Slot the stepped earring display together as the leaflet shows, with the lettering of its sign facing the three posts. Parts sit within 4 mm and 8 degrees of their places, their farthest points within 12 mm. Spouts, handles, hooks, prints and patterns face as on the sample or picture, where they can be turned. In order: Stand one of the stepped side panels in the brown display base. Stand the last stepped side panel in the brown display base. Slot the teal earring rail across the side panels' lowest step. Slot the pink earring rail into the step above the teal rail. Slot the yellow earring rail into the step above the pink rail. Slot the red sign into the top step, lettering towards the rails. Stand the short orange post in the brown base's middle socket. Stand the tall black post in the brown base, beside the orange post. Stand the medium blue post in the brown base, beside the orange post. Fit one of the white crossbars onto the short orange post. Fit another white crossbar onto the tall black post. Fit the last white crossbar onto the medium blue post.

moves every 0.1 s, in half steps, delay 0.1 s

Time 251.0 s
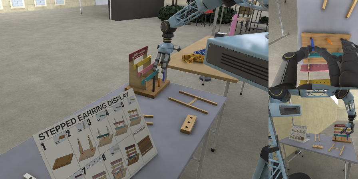C526 R557626609497600495450494413001t500486675i530600675m500510677r470606672e617502528

R506508502
R502510502
R498510502
R498510500
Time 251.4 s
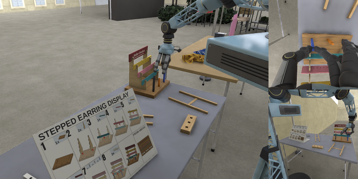C526 R558628609497600495450494413001t500486675i530600675m500510677r470606672e617503529

R500512498
R502512498
R502516498
R500522498
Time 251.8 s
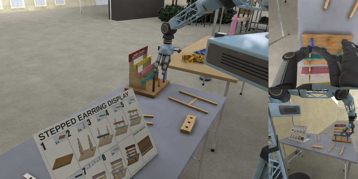C526 R558629609497600496450495413001t500486675i530600675m500510677r470606672e616504529

R500526498
R500502502
R500502500
hold
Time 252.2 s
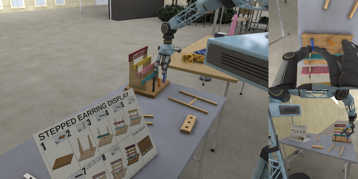C526 R558629610497600495450495413001t500486675i530600675m500510677r470606672e616504529

hold
hold
hold
R498498498
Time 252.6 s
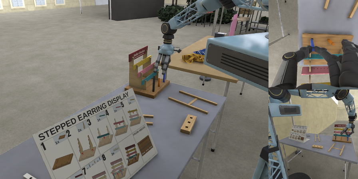C526 R558629609497600495450495413001t500486675i530600675m500510677r470606672e616504529

R498494500
R500494502
hold
hold
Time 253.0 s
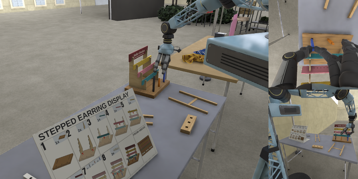C526 R558628610497600495450495413001t500486675i530600675m500510677r470606672e616503529

hold
R496492496
R492488494
R488488492
R486492490
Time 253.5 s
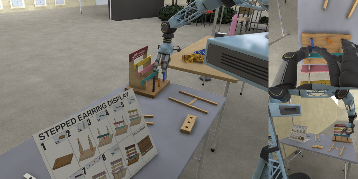C526 R557626609497600495450495413001t500486675i530600675m500510677r470606672e616501528

R484494490
R486496492
R492498494
hold
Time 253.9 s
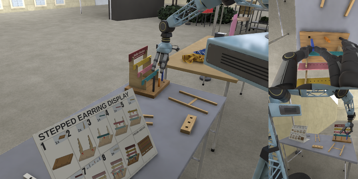C526 R554625607497600495450495413001t500486675i530600675m500510677r470606672e615500528

hold
hold
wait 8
R502500502
R506500504
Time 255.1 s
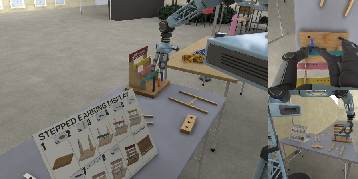C526 R554625607497600495450495413001t500486675i530600675m500510677r470606672e615500528

R508502504500498500500
R510502504
R510502506498498500500
R510502506
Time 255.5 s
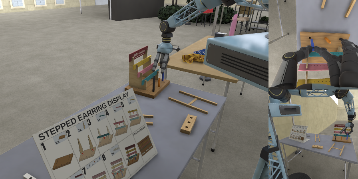C526 R556626608497600495452494413001t500486675i530600675m500510677r470606672e616501528

R510504504
R510504504
R508504504498498500500
R504508504
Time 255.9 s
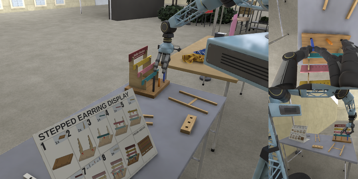C526 R558627609497600494452493412001t500486675i530600675m500510677r470606672e616503529

R500510504
R500510500
R500510500
R500510500
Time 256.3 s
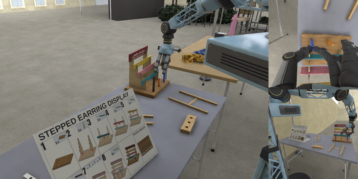C526 R558629609497600493453493412001t500486675i530600675m500510677r470606672e615505529

R500512500
R500514500
R500516498
R500516498
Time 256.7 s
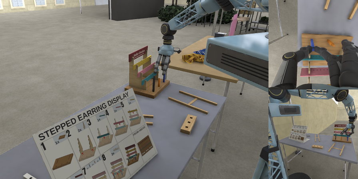C526 R558631609497600493452493412001t500486675i530600675m500510677r470606672e615507528

R500518498
R500520498
R500520498
R500518498
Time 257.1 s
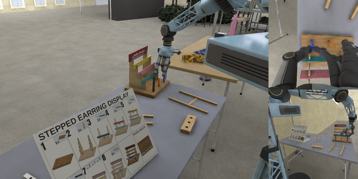C526 R558633609497600493453493412001t500486675i530600675m500510677r470606672e614508528

R500518498
R500520496
R500524496
R500528496
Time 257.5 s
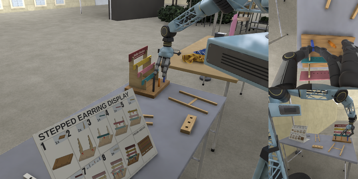C526 R558634609497600494452493412001t500486674i530600675m500510677r470606672e614509528

R500502500
hold
hold
hold
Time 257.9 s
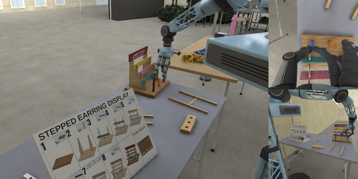C526 R558634609497600493453493412001t500486675i530600675m500510677r470606672e614509528

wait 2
R500504498t500511495m500481491
Rt500501500m500498500
Rt500499500m500501500
R500502500
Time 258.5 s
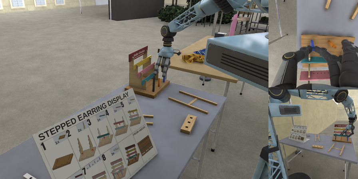C526 R558634609497600494453493412004t500485675i530600675m500512678r470606672e614508528

Rt500499500
R500500500t500499500m500500499
Rt500495500m500504500
Rt500491500i500512493m500509500r500509494
Rt500489500i500514491m500510500r500510493
Rt500494501i500513491m500506501
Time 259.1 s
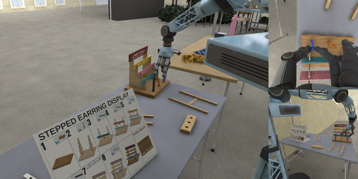C526 R558634609497600493453493412015t500479675i530605672m500518678r470609669e614508528

R500494500t500499501i500514489r500506495
R500478500i500514488r500505496
R500460500m500499500r500505496
R500454498i500508493r500505496
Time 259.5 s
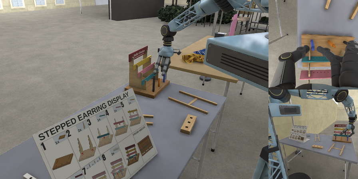C526 R558631609497600494453493412023t500476676i530619662m500522678r470614666e615505528

R500458500i500505496r500505496
R500476500i500505496r500505496
Rr500505496
Rr500505495
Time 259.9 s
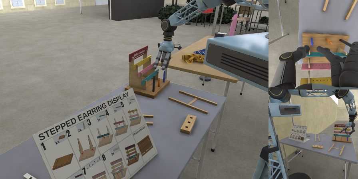C526 R558623609497600494453493412022t500476676i530624658m500522678r470619662e616500528

Ri500501499r500505496
hold
Rt500490504i500497502m500510503r500500499
Rt500469507i500490508m500526505r500489508
Rt500445504i500480514m500551504r500477515
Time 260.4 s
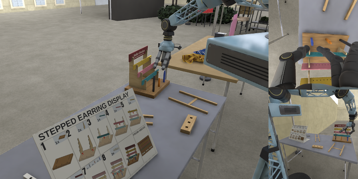C526 R558624609497600493453493412030t500473678i530620661m500526680r470620661e616500528

Rt500440497i500474514m500550500r500480512
Rt500454494m500544495r500488506
Rt500475494i500489504m500525494
Rt500488496i500497501m500514496r500494502
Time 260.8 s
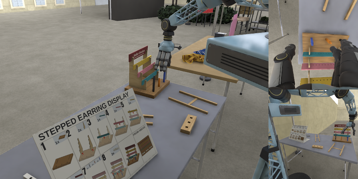C526 R558624609497600493453493412144t500414679i530592678m500581681r470596677e616500528

Rt500496498i500499500r500495501
R498498496t500500498i500497500m500500499r500494501
R486494480t500504499i500494500m500495500r500493500
R472490460t500508499i500492500m500491500r500492500
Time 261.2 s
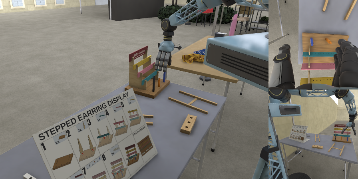C526 R558623608497600493453493412152t500409677i530589678m500589678r470589678e616499528

R456486434t500509500i500490500m500490500r500490500
R443482416t500510500i500490500m500490500r500490500e498442494
R435482404t500509500i500490500m500490500r500489500e492438490
R433482400500498500500t500507499i500490499m500490499r500489499e478440490
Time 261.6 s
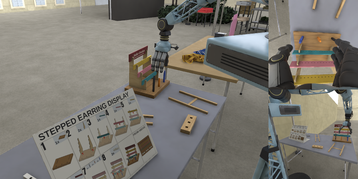C526 R547621593497600494453493412133t500420677i530577678m500576679r470577678e615486527

R431484398t500506499i500489499m500490499r500489499e470444488
R429486396t500506500i500489500m500490500r500489500e466450486
R429490396t500507500i500489500m500490500r500489500e458458486
R429492398t500508500i500489500m500489500r500489500e452462484
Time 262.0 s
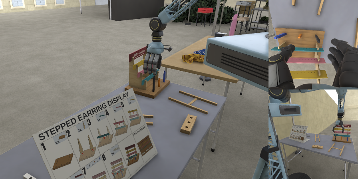C526 R532617571497600495453494412114t500427676i530564678m500564678r470564678e607474524

R431494398500498498500t500509500i500488500m500488500r500488500e448468484
R431496398t500510500i500488500m500488500r500488500e444470482
R429498396t500510500i500488500m500488500r500488500
R429498396t500510500i500488500m500488500r500488500
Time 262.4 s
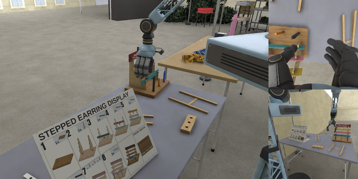C526 R517617549498600495454495412092t500436676i530550678m500551678r470550678e594467520

R429498396t500510500i500488500m500488500r500488500
R431498398t500510500i500488500m500488500r500488500
R431500398500498500500t500510500i500488500m500488500r500488500
R429500398t500511500i500488500m500488500r500488500e430488468
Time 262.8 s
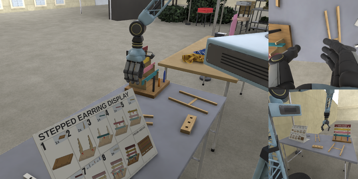C526 R502617527498600495454495411067t500447676i530537678m500537678r470536678e578462513

R429500396t500512500i500495500m500495500r500495500e430492466
R431500398t500512500i500495500m500495500r500495500e428494463
R431500398t500512500i500497500m500496500r500497500e426494459
R431500398500498500500t500512500e426498457
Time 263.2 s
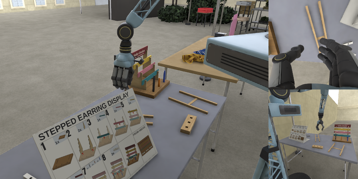C526 R487617504498600495454495411046t500459676i530528678m500529678r470528678e562461505

R429500398t500505500i500499500m500499500r500500501e426500453
R429502398t500506498i500496499m500496499r500496499e428502451
R431500398t500502499i500499500m500499500r500499500e430504448
R431500396t500505500e432508446
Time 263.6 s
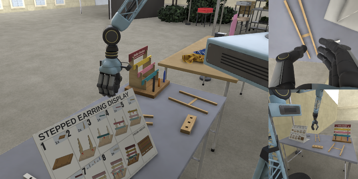C526 R471617482498600495455495411034t500468676i530525678m500525678r470525678e546461494

R431500396502498500500t500506499i500498500m500498500r500498500e432510442
R431500396t500513496i500494498m500494498r500494498
R429500398t500501500i500501500m500501500r500501500
R431502398t500499501
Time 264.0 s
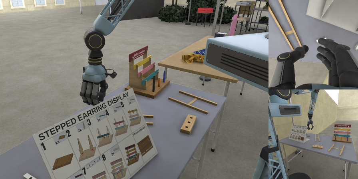C526 R456617460499600496456496410023t500476674i530522677m500522677r470522677e531464481

R431500398
R431500398i500502501
R431502398e446530436
R429502398500498500500e448534434
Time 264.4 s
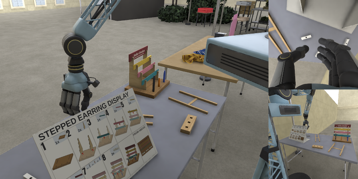C526 R441617437499600496456496410029t500473676i530526678m500525678r470525678e519469467

R429500398e450534430
R431500396e451534426
R431500396502500502500e455536424
R431502398
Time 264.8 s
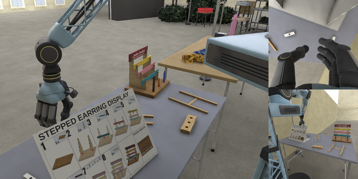C526 R426618415499600496456496410029t500473676i530526678m500525678r470525678e508477451

R431506398
R433518402500498502500
R447552422
R466588446
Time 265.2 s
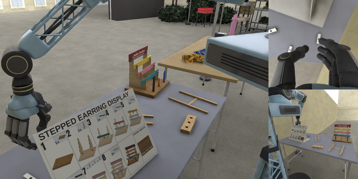C526 R411620393499600497457497410029t500473676i530526678m500525678r470525678e499491433

R484606476
R496602494500500502500
R502582502
R502556504e500548496
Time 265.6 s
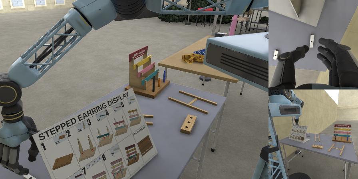C526 R408642388500600497457497410029t500473676i530526678m500525678r470525678e497509425

R500528502
hold
hold
R502500502
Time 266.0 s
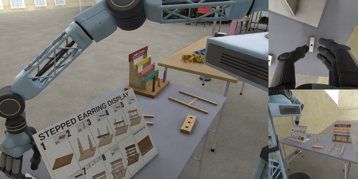C526 R408647388499600497457497410029t500473676i530526678m500525678r470525678e497512425

R502500502
hold
hold
hold
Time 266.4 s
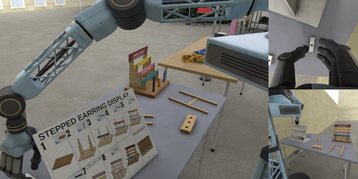C526 R408647388499600497457497410029t500473676i530526678m500525678r470525678e497512425

R498522504500508500500
R496542508500516500500t500501500i500498500m500499500r500499500
R498546506500512500500t500504500i500495500m500495500r500496500
R500536504i500495500
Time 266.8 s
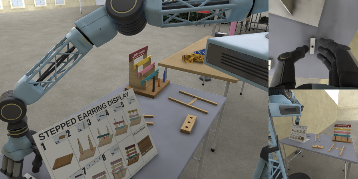C526 R407654390499600497451497413027t500474676i530524678m500524678r470524678e497518423

R502520502t500504500i500495500m500495500r500496500
R502506500t500504500i500495500m500495500r500496500
Rt500504500i500495500m500495500r500496500
Rt500504500i500495500m500495500r500496500
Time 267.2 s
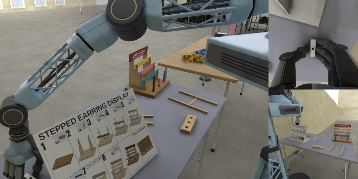C526 R407657390498600497451497413017t500478675i530518678m500518678r470519678e497521423

Rt500504500i500495500m500495500r500496500
Rt500499500i500495500m500501500r500496500
Rt500501500i500499500m500499500r500501500
Rt500505498i500498499m500497499r500498499
Rt500511496i500496498m500494498r500496498
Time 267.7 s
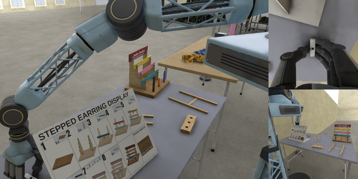C526 R407656390498600497451497413015t500478676i530515679m500517678r470517678e497520423

Rt500515494i500493497m500492497r500493497
hold
Rt500513495
Rr500494498
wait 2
R500474500t500518492i500490496m500490496r500491497
R500446500t500521491i500489495m500488495r500489496
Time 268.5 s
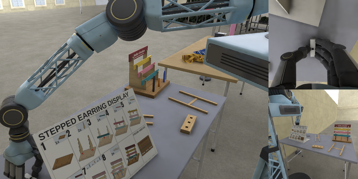C526 R407656390499600497451497413012t500480675i530515678m500516678r470517677e497519423

R500412502
R502392500
R500378500t500521491i500489496e506404528
R504376508500502498500e512408534
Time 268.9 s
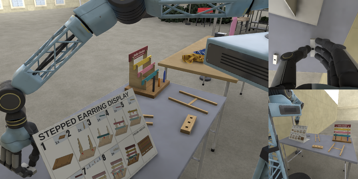C526 R407637390498600497451496413011t500481675i530514678m500515678r470516677e498500428

R520388534500508498500
R538410560500514498500
R557446584500518498500
R567480600500522498500
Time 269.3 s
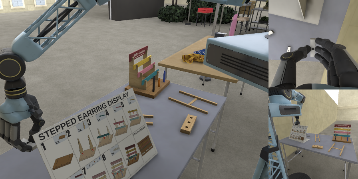C526 R413615399497600498445497417011t500481675i530514678m500515678r470516677e503479440

R573498607500524498500
R573500607500524498500
R573498605500522498500e545462574
R571498606500522498500e544466570
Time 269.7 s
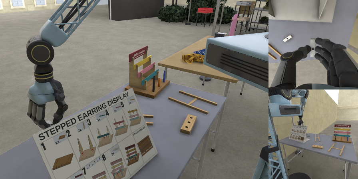C526 R428614421497600498431497428011t500481675i530514678m500515678r470516677e512468455

R571500608500524498500
R571498606500524498500
R571498604500522498500
R571498608500524498500
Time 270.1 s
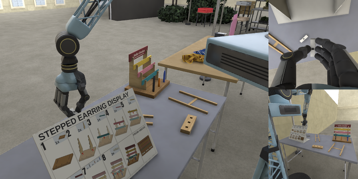C526 R443614444497600499419497441011t500481675i530514678m500515678r470516677e523460467

R571500608500524498500
R571500606500522498500e552482556
R571500604500522498500e554484554
R571498608502524498500e554484550
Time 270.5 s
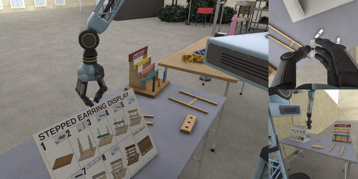C526 R459614467498600499410497456011t500481675i530514678m500515678r470516677e534455479

R571500606502524498500
R571500606500522500500
R571500606500522500500
R571498608500524500500
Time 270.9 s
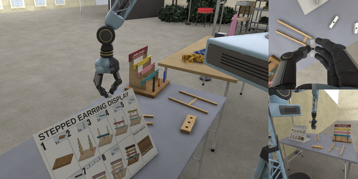C526 R474614491498600499404498472011t500481675i530514678m500515678r470516677e546453490

R571498606502524500500
R571500604502522500500
R571500604500522500500
R571500606500524500500e566508548
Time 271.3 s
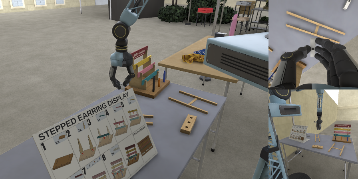C526 R489614514498600500401498489011t500481675i530514678m500515678r470516677e559452499

R571500608500524500500
R571500606502524500500
R571500606502522500500
R569500606502522500500
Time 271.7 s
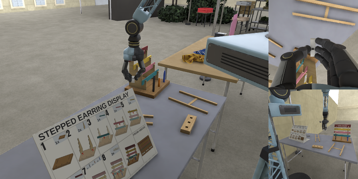C526 R505614537498600501400498507011t500481675i530514678m500515678r470516677e573455508

R571502606500524500500
R571502604500524502500
R569504604502522502500
R569506606502522500500
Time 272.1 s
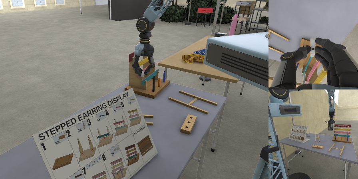C526 R520614560497600501403497524011t500481675i530514678m500515678r470516677e585460515

R569514604500524500500e552546532
R569520606502524500500
R571528602502522500500
R563532594502520502500
